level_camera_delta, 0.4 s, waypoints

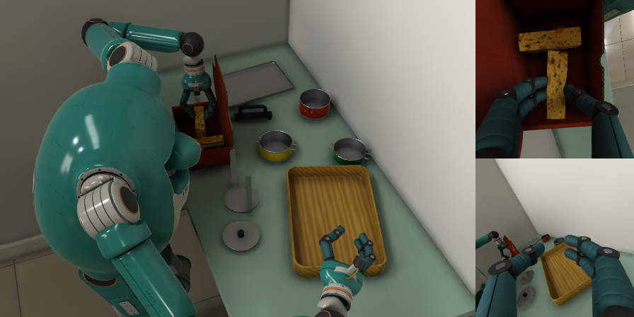R 215 1063 801, 29 7 96, 89 36 -29, 30, tips 0 -24 145, 12 23 147, -12 23 147. L -149 1282 1457, 5 97 -22, -100 3 -5, 21, tips 0 21 145, 12 -18 147, -12 -17 147. Base. Camera 2151, -2 71 70, 100 2 0

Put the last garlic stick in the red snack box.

R500500500500500500501t500500500i500500500m500500500 L500527500504500501498t500499500i500500500m500501499 B500500500
